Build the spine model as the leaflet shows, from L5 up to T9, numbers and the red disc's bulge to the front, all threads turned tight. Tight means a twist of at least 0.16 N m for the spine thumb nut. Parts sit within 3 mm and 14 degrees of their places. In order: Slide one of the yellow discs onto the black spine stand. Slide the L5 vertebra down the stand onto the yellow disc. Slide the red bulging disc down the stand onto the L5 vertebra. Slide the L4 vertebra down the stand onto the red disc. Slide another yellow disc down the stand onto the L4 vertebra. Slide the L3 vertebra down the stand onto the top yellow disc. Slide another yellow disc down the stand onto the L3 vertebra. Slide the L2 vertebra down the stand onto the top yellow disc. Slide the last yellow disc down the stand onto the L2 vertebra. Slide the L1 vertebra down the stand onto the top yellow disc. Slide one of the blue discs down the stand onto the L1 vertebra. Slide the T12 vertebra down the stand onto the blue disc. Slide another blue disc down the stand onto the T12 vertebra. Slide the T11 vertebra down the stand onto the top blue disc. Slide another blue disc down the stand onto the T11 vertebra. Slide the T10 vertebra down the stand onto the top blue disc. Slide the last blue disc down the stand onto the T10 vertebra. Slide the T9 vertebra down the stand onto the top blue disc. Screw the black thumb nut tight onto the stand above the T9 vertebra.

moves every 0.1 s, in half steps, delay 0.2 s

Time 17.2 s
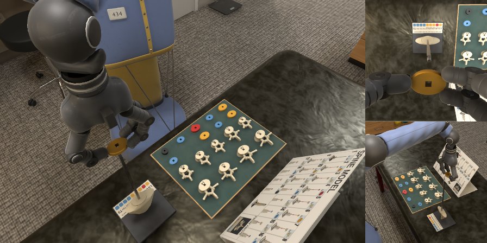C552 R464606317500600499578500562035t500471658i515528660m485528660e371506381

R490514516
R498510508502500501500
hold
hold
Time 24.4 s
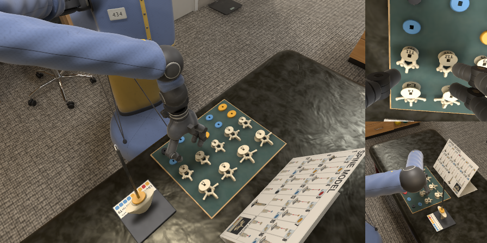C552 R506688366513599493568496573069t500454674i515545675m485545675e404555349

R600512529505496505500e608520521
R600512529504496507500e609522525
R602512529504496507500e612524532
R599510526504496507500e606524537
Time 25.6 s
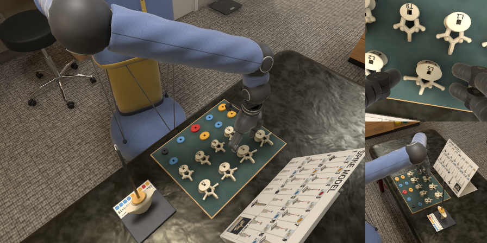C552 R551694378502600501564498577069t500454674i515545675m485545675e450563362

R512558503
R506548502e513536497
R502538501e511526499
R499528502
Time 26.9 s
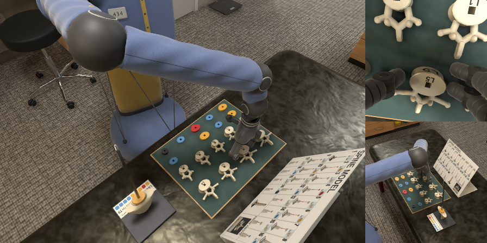C552 R553709377502600501565498576051t500465676i515539678m485537678e455574362

Rt500504500m500486500
Rt500506499m500485499
Rt500508499m500484498
Rt500511498m500481496
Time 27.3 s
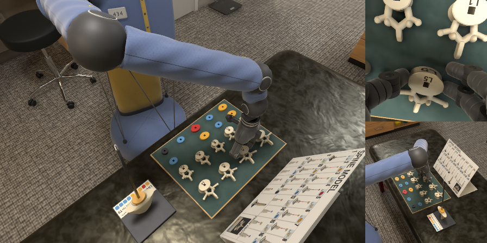C552 R553709377502600501565498576047t500465677i515537678m485532679e455574362

Rt500513497m500480494
Rt500516495m500481494
hold
Rt500503499m500498499
Rt500501500m500498499
R501498502m500497499
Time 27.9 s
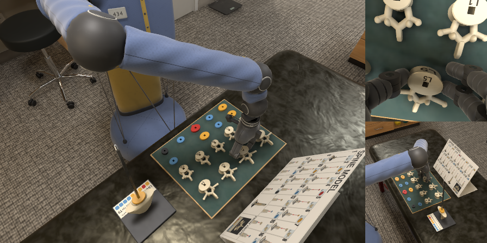C552 R553709377502600501565498576045t500466677i515537678m485532680e454574361

R501482502
R501464502
R501446502
R499442502
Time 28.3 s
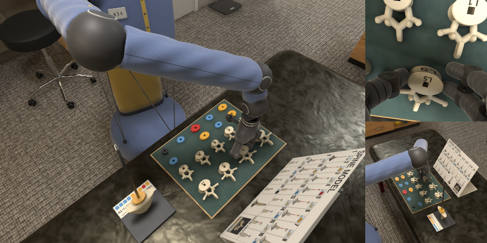C552 R553707377502600501565498576048t500465677i515537678m485533679e454572362

R499462502
hold
R502498501
hold
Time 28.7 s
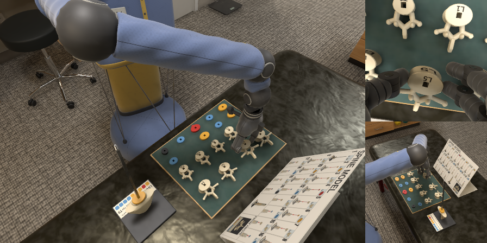C552 R553698378502600501565498576048t500465677i515537678m485533679e452567362

hold
hold
R480466489e478476496
R457434474e453450492
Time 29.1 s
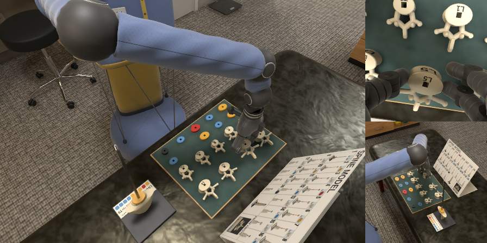C552 R553698377502600501565498576048t500465677i515537678m485533679e452567362

R445414467500498500500
R441412464500496500500
R442410462500496500500
R442410462e429444496
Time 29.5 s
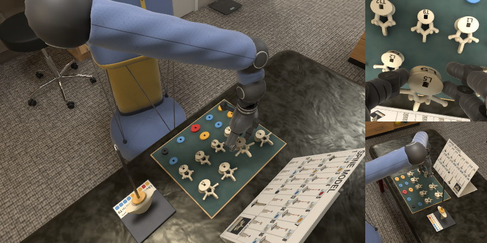C552 R542682370502600501564498577048t500465677i515537678m485533679e439555360

R443410464500498500500e432442500
R443408464
R443408464499496502500
R444410462499496502500
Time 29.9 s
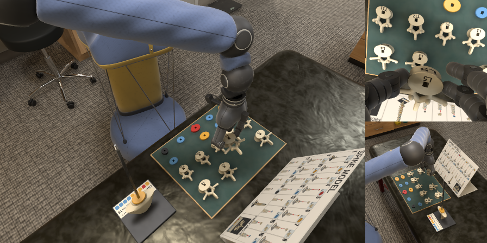C552 R529663362503600500563497578048t500465677i515537678m485533679e422542359

R444412462e437452512
R442410462500498500500e436450516
R443410464
R443410464499496502500
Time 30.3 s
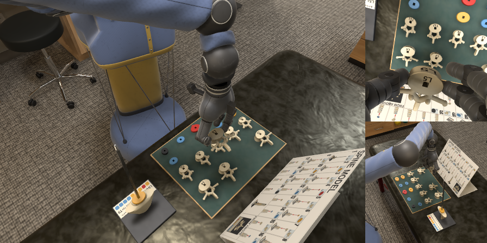C552 R517644353504600500561498579048t500465677i515537678m485533679e407531362

R443412464
R443410464499498502500e451442537
R443410464500498500500e458428551
R443408464498498499500e459440547
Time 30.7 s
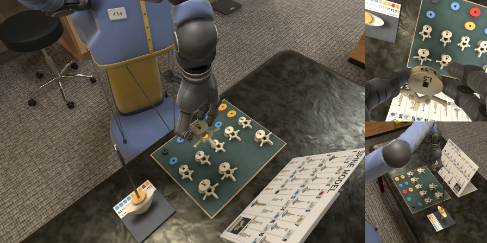C552 R504625345504600500559498581048t500465677i515537678m485533679e393520367

R442412462498498501500e460460535
R439418459499498502500e462468527
R430432452499498502500e457476522
R421450448499498502500e452484516
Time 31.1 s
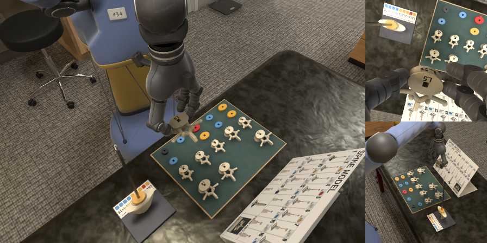C552 R491606336505600500557498582048t500465677i515537678m485533679e383509376

R413472446e450496509
R414488444e449504503
R424500451e457510497
R440504461e468508496
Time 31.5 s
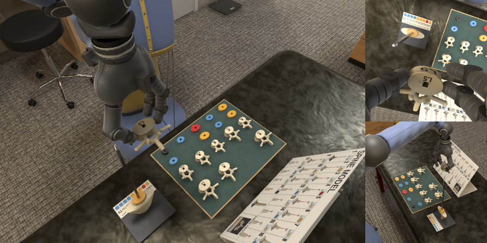C552 R472599324505600500556497582048t500465677i515537678m485533679e371507379

R468502481e484506498
Re499504498
R503496505
hold
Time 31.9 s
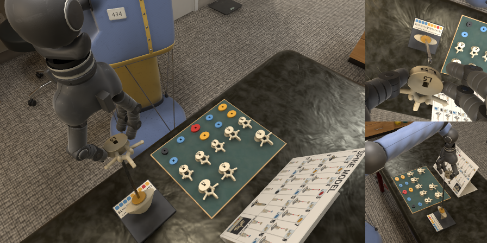C552 R464600318504600500557498582048t500465677i515537678m485533679e366508379

hold
hold
hold
hold
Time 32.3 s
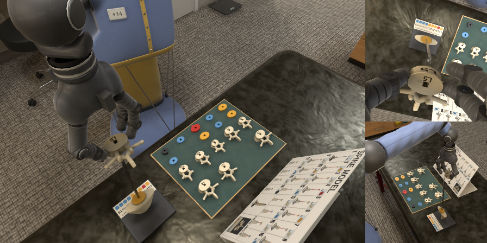C552 R463600318504600500557498582048t500465677i515537678m485533679e366508379

hold
R494498515
R485500527499500498500
R486504523
R492508514
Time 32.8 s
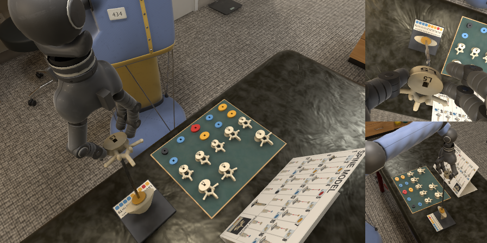C552 R462601321504600499557498582048t500465677i515537678m485533679e363508379

R500508506502498501500
R501502502
hold
hold
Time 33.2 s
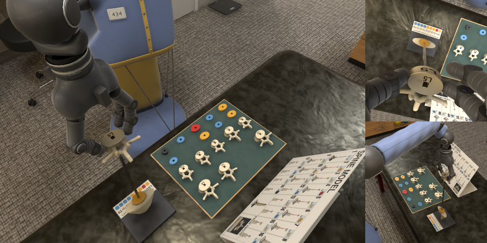C552 R461603322505600500556498583048t500465677i515537678m485533679e361509379

hold
hold
R501506502
R499514504
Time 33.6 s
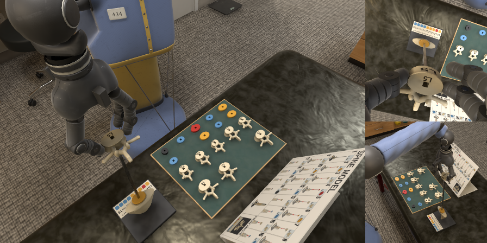C552 R461602322505600500556498583048t500465677i515537678m485533679e361509379

R499518504
R499520502e496512491
R501524504e497512489
R503530505498500499500e493518486
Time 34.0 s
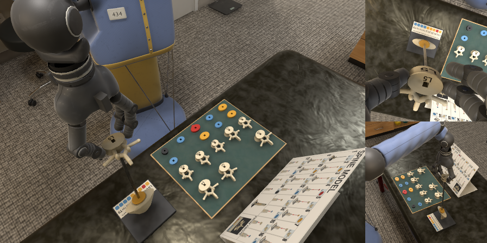C552 R460607322505600500556498583048t500465677i515537678m485533679e360511377

R501536504495500497500e477526484
R499544504492500492500e459534483
R497548505484500483500e430542483
R496550507477500477500
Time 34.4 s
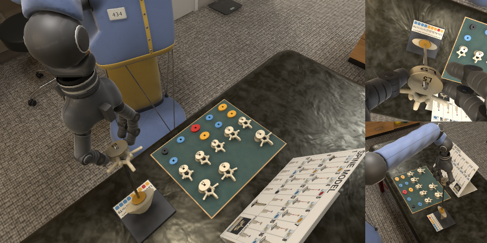C552 R460615322507600496556499583048t500465677i515537678m485533679e355515375

R496550507472500474500
R498552508473500476500
R500562508480500480500e437556487
R500574506487500486500e461552483
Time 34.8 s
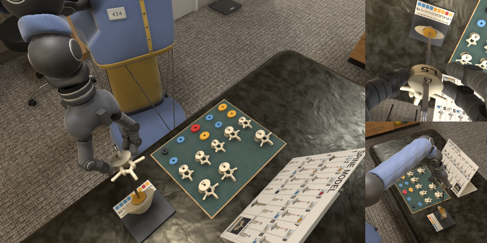C552 R460627323523595478556505582047t500465677i515537678m485533679e338526372

R501584504
R501590504
R501594504e502550468
R501594504e506548470
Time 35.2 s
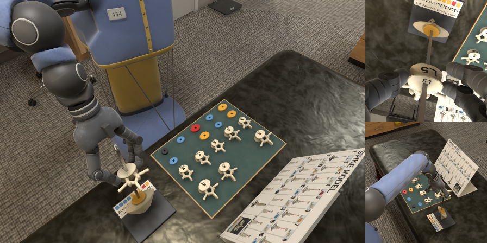C552 R460645323528592473557506582047t500465677i515537678m485532679e334536368

R499592504e508552469
R499592504
R499586504e497576464
R501578504e489594464
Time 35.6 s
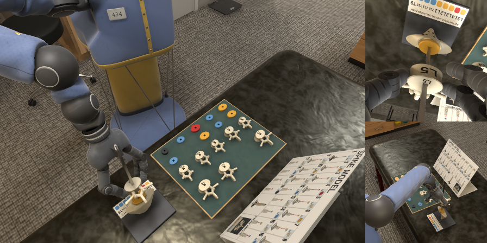C552 R460666323528592473557506582048t500465677i515537678m485532679e337546361

R499556504e486582474
R499534504e488556484
R501512504e494528492
Rm500498499e495514497
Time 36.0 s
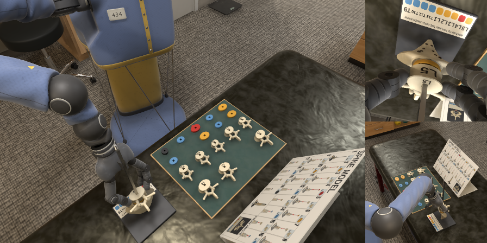C552 R460679323529592473557506582048t500464677i515537678m485532679e335561355

hold
hold
Rt500492500i500506500m500506500
hold
Rt500492500m500507501
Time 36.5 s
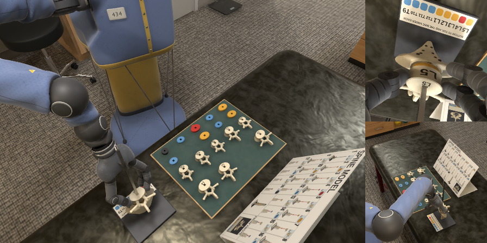C552 R460680323529592473557506582048t500464677i515537678m485532679e335562355

Rt500493500m500506500
Rt500497500
Rt500500499m500504499
Rm500502499
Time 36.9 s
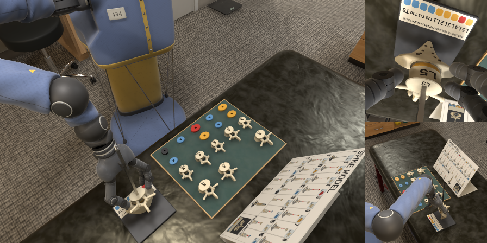C552 R460680323529592473557506582064t500455677i515542678m485540679e335562355

hold
hold
R478490527t500503491i500496487m500496487
R459482553t500507486i500492482m500492482
R466482574501504502500t500508484i500492484m500493484e469490517
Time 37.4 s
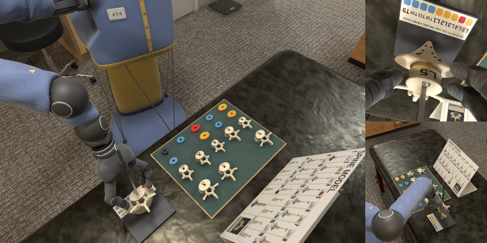C552 R460680323529592473557506582064t500456676i515542678m485542678e333562356

R489492586505508503500t500506494i500503501m500503501e509480505
R528506588509512506500t500501501i500502503m500502503
R556514583511516507500t500497502i500499498m500498498
R570518581512518509500t500498497m500496494e623476466
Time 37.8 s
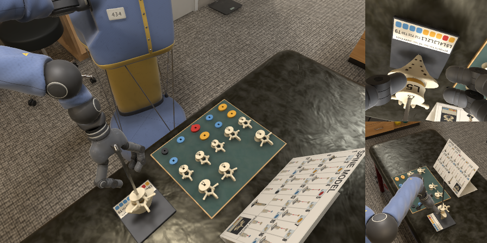C552 R454678340527593474560505580050t500465662i515536665m485537665e334558356

R567518582512518509500t500501495i500497495m500497495e628478472
R567516584512518507500t500503497i500501501m500501501e624486479
R567516584512518507500t500502497i500500499m500500499e621494482
R568516580512518507500t500499502i500498499m500498499e620498486
